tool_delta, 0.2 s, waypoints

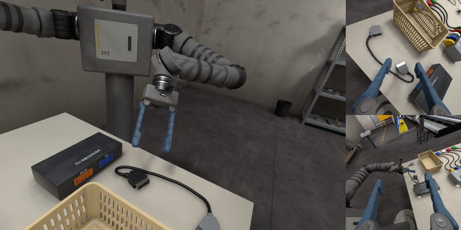R -269 -44 611, 74 51 -45, -58 13 -81, 124. L -20 302 412, -6 77 -64, -96 -22 -17, 71. Camera 431, 6 44 89, 99 -13 0

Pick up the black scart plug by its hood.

R500500500500500500500 L491512524518496487496
